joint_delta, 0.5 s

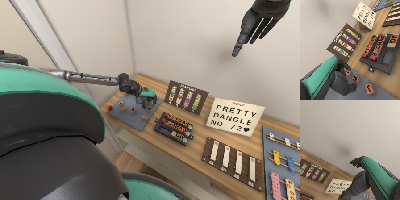R joints 110 11 -85 77 -109 86 -115, 552 52 1225, 0 0 -100, 100 0 0, 96, tips 15 -12 123, 21 106 124, 4 106 125, -13 107 122, -28 104 102. L joints 20 86 -48 118 60 -30 18, 404 314 885, 0 0 -100, -91 41 0, 25, tips 15 -19 124, 15 -74 126, 6 -43 74, -10 -41 66, -21 -39 59. Torso joints 334. Base. Head 37 46. Camera 83 49 1389, 52 42 -74, 60 -80 -3

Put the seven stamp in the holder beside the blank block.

L458560461522687601216501t500500500i500500500m500500500r500500499l501500499 B500500500
